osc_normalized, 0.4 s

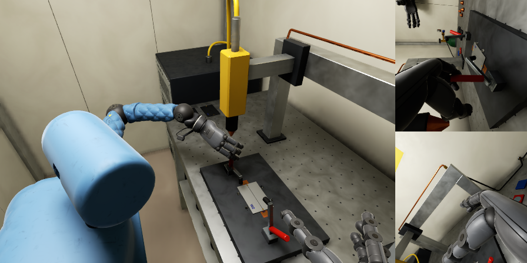R 475 -189 319, 38 93 -5, 92 -38 -12, 96, tips 17 -13 122, 29 106 123, 6 107 125, -18 107 121. L 544 262 93, 77 -7 -64, -2 99 -13, 47, tips 17 -18 123, 27 -88 124, 6 -76 125, -15 -76 121. Camera 233 -327 645, 24 78 -58, 94 -33 -5

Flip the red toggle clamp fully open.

[-0.002, 0.019, 0.005, 0.000, 0.000, 0.000, -1.00, 0.000, 0.000, 0.000, 0.000, 0.000, 0.000, 0.000, 0.000, 0.000, 0.000, 0.000, 0.000, -0.013, 0.144, -0.105, -0.182, 0.000, 0.010, 0.34, 0.000, 0.000, 0.000, -0.005, 0.045, -0.010, 0.000, 0.000, 0.000, 0.000, 0.000, 0.000]
